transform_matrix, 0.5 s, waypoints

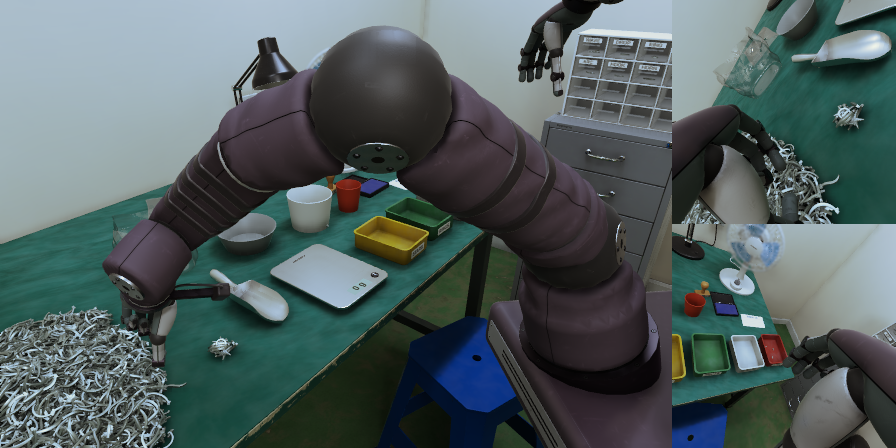R 486 46 422, 0 0 -100, 100 0 0, 114, tips 15 -24 137, 21 109 141, 4 109 141, -13 110 136, -28 111 118. L 190 737 92, -4 16 -99, -98 -20 0, 12, tips 15 -21 121, 16 -62 123, 7 -35 80, -9 -33 71, -22 -32 62. Camera -417 516 620, 88 -8 -47, -9 -100 -1
right matrix: -0.001 1.000 -0.001 0.486 1.000 0.001 -0.001 0.046 -0.001 -0.001 -1.000 0.422; gripper: 0.114; thumb: 0.015 -0.024 0.137; index: 0.021 0.109 0.141; middle: 0.004 0.109 0.141; ring: -0.013 0.110 0.136; little: -0.028 0.111 0.118
left matrix: 0.199 -0.979 -0.037 0.190 -0.966 -0.202 0.163 0.737 -0.167 0.003 -0.986 0.092; gripper: 0.012; thumb: 0.015 -0.021 0.121; index: 0.016 -0.062 0.123; middle: 0.007 -0.035 0.080; ring: -0.009 -0.033 0.071; little: -0.022 -0.032 0.062

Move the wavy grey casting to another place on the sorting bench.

right matrix: -0.001 1.000 -0.001 0.486 1.000 0.001 0.000 0.047 0.000 -0.001 -1.000 0.422
left matrix: 0.202 -0.979 -0.035 0.189 -0.964 -0.205 0.169 0.744 -0.173 -0.001 -0.985 0.035; thumb: 0.016 -0.021 0.121
